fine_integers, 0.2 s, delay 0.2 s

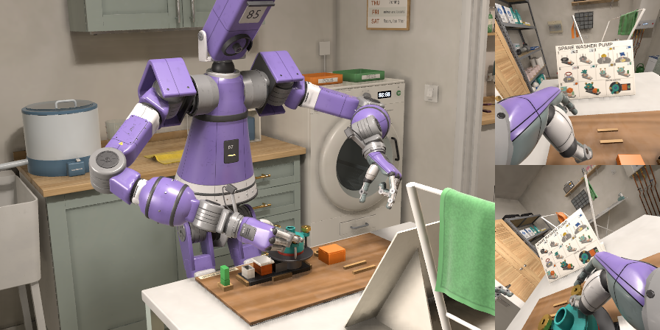R 479 -70 117, 14 93 -35, 99 -15 -1, 7, tips 15 33 123, 17 65 126, 7 45 63, -10 43 55. L 483 194 165, 12 -46 -88, -97 -25 0, 45, tips 15 -6 125, 15 -88 126, 6 -44 74, -10 -40 66. Base. Camera 1665 -889 665, -84 49 -24, 51 86 -3
47922,-6959,11728,-15965,-13659,-11036,748,1469,3262,12319,1689,6515,12556,664,4503,6307,-990,4286,5522,48287,19420,16471,22052,-17093,5522,4516,1510,-578,12461,1518,-8805,12560,639,-4383,7424,-992,-3985,6618,0,0,0

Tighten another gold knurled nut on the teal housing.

48109,-7308,11829,-16042,-13609,-11122,1211,1437,2893,12280,1567,6846,12510,663,4512,6310,-988,4289,5515,48286,19371,16479,22054,-17096,5518,4510,1485,-615,12453,1521,-8846,12554,640,-4384,7434,-974,-4015,6574,4,1,0
